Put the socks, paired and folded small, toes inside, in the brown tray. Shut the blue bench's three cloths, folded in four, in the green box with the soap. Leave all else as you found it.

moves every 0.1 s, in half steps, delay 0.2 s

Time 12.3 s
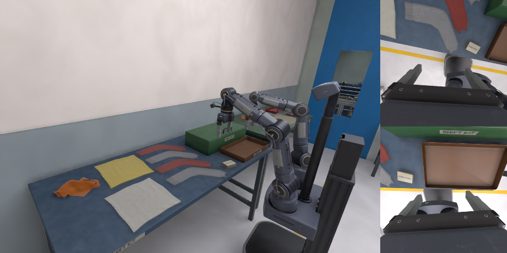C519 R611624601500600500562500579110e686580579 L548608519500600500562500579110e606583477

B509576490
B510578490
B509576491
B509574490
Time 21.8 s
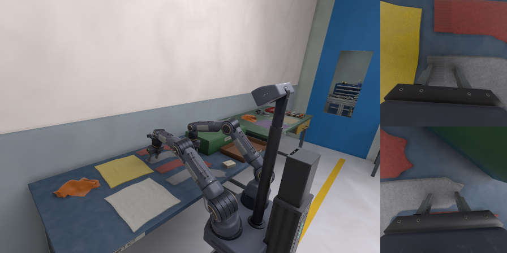C519 R509684592500600500599500486055e564602540 L439683571476594524571500571055e494619490

hold
R503502499 L503500499
R501502498500500500493 L503502499500500500493
R498502499 L504502501
R496502501500500500490 L506502502500500500490
R496502501500500500494 L508500503500500500490
R496502501500500500490 L507500505500500500490
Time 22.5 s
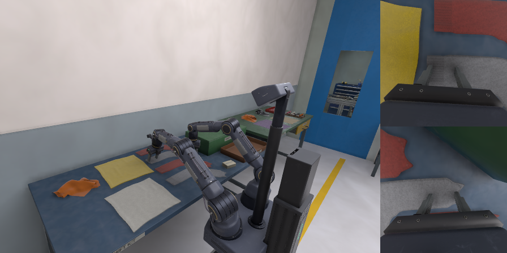C519 R509684592500600500599500486048e564602540 L439683571476594524571500571055e494619490

R494500500 L505502504500500500490
R494502500500500500495 L505500504500500500490
R494502498 L507500505500500500490
R494500498500500500493 L507500505500500500490
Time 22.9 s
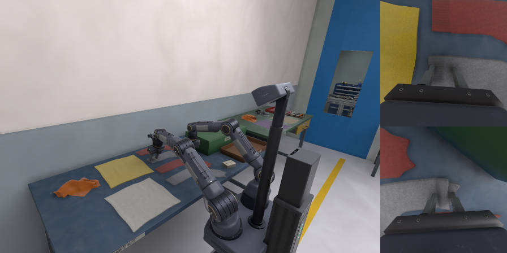C519 R508684593500600500599500486035e563603541 L440683572476594524571500571045e495619491

R494502500 L508500503
R494502500500500500494 L506500502500500500490
R494500500 L505500504500500500490
R494502500500500500494 L507500505500500500490
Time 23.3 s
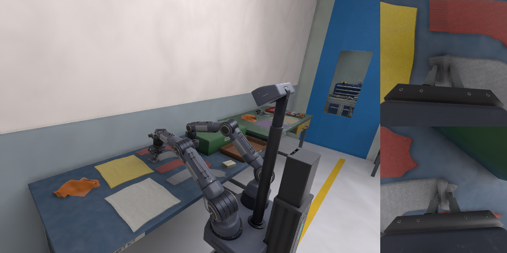C519 R506684593500600500599500486023e562604541 L441683573476594524571500571026e495619492

R494502500 L507500505500500500496
R494500500500500500497 L508500503500500500492
R494502500 L507502505
R496502499 L508500503500500500503
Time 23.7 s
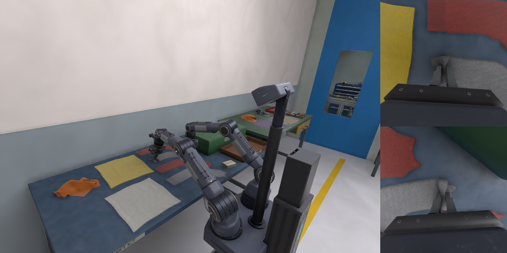C519 R505684593500600500599500486011e561605541 L442683574476594524571500571012e496620493

R496500499
hold
hold
R501502498500500500495 L500500500500500500495
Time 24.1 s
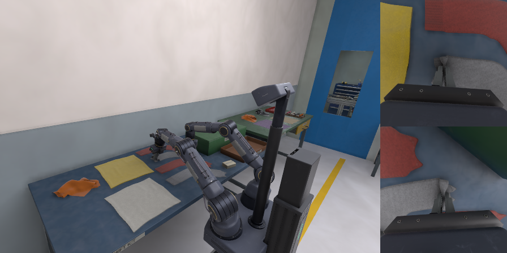C519 R504684593500600500599500486007e560606542 L443683575476594524571500571005e496620493

hold
hold
L501500498
hold
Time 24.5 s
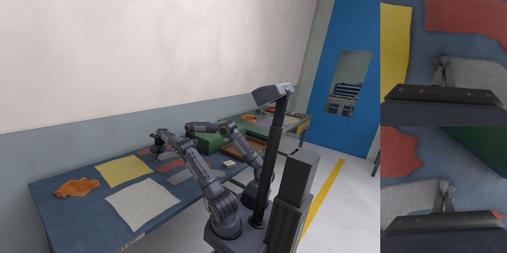C519 R504684593500600500599500486004e560607542 L443683575476594524571500571006e496620493

hold
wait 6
R503484499 L501484498
R503466499 L501466498
R501450498 L503448499
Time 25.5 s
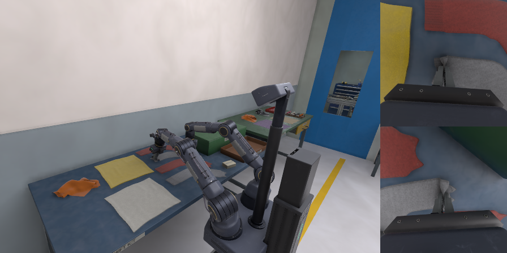C519 R504684593500600500599500486004e560607542 L443683575476594524571500571004e496620493

R501444496 L503444497
R503440497 L503440497
R503438497 L503438497
R503438497 L504436495
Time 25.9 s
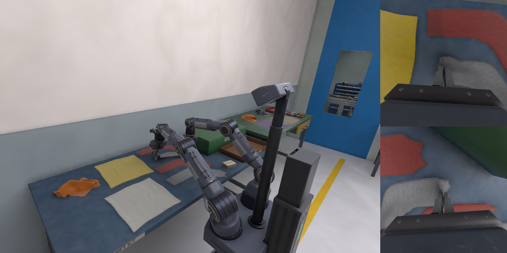C519 R504674593500600500599500486004e562605541 L443673575476594524571500571004e497619493

R503440497 L504440495
R504444495 L506444496
R506452494 L506452494
R513456488 L513454488
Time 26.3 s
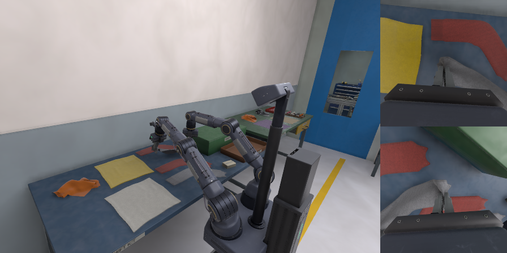C519 R504662593500600500599500486004e563603541 L443661574476594524571500571004e498619494

R520454479 L520456479
R532458469 L533458467
R541462461 L542462458
R547470455 L549468451
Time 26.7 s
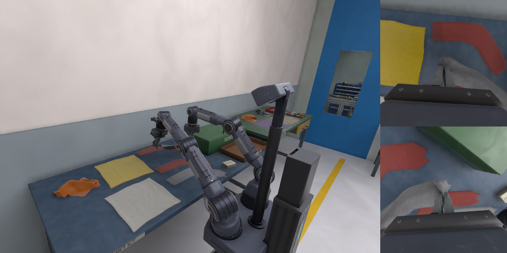C519 R506653591500600500599500486004e566600539 L445652573476594524571500571004e500617494

R548478453 L549478451
R548490453 L546490453
R548496453 L547498455
R550502454 L553502453
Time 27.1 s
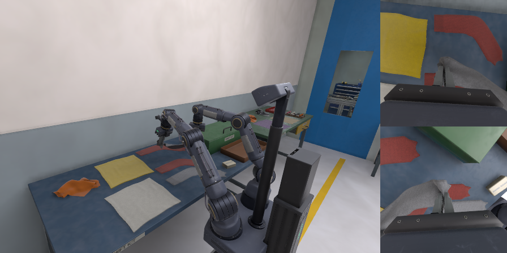C519 R515647582500600500599500486004e576590532 L454646564475594524571500571004e505600480

R553504453 L555504451
R554506453e559476472 L555506451
R554508453 L553508453
R551508456 L552508455
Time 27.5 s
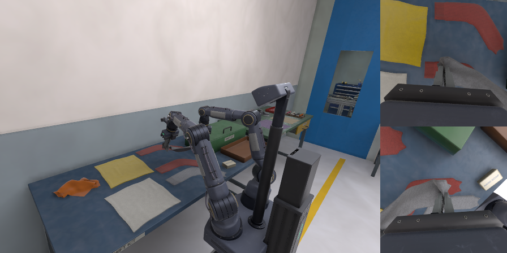C519 R526648571500600500599500486004e589583526 L466647553475594524571500571004e510590468

R545506461 L546508459
R537508468 L539508467
R528506476 L530506475
R518504485 L518504485
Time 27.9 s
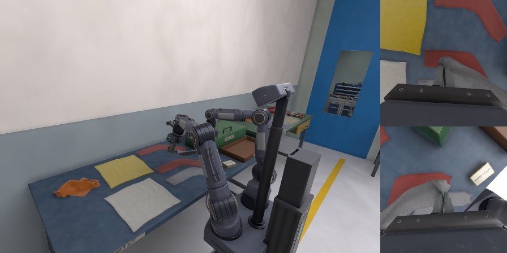C519 R536650563500600500599500486004e601580522 L476649544475594524571500571004e515585457

L506500494
hold
hold
hold
